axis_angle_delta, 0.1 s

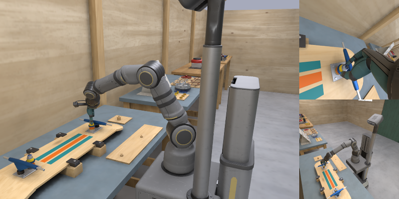R 541 -58 109, -1 0 -100, 61 -79 -1, 14, tips 13 20 104, 13 57 105, 5 37 57. Base. Camera -159 841 559, 37 -88 -29, -92 -39 1

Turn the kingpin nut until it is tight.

position: 0.0 0.1 0.1; rotation: 0.01 -0.02 1.00 32.0; gripper: 1.4; thumb: 0.0 0.1 0.0; index: 0.0 0.0 0.0; middle: 0.0 0.0 0.5
base: 0.0 0.0 0.0
